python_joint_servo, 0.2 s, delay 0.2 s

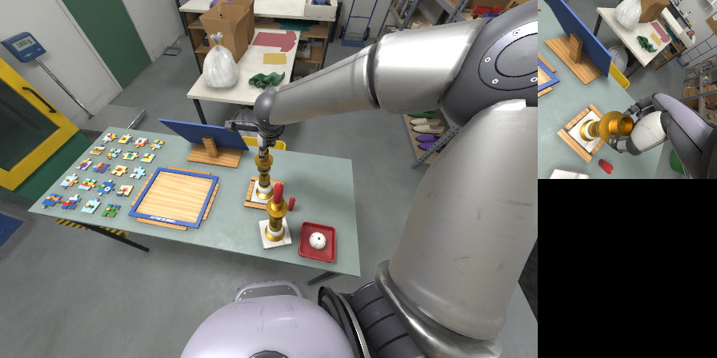R joints 146 13 33 108 -64 -40 81, 490 -24 260, -20 15 -97, 95 -23 -23, 25, tips 13 13 104, 13 65 106, 6 37 55, -9 35 48. Torso joints 819. Base. Head -5 57. Camera 120 -7 680, 55 -5 -83, -9 -100 0
arm.servo_j([2.547, 0.228, 0.578, 1.881, -1.110, -0.703, 1.422])
arm.gripper.move(0.025)
arm.move_thumb(0.013, 0.013, 0.104)
arm.move_index(0.013, 0.065, 0.106)
arm.move_middle(0.006, 0.037, 0.055)
arm.move_ring(-0.009, 0.035, 0.048)
torso.move(0.819)
base.move(0.000, 0.000, 0.000)
head.move(-0.091, 0.987)

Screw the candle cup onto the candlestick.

arm.servo_j([2.136, 0.678, 0.967, 1.720, -0.901, -0.785, 0.108])
arm.gripper.move(0.026)
arm.move_index(0.013, 0.067, 0.106)
arm.move_middle(0.006, 0.037, 0.062)
arm.move_ring(-0.009, 0.034, 0.054)
head.move(-0.089, 0.985)
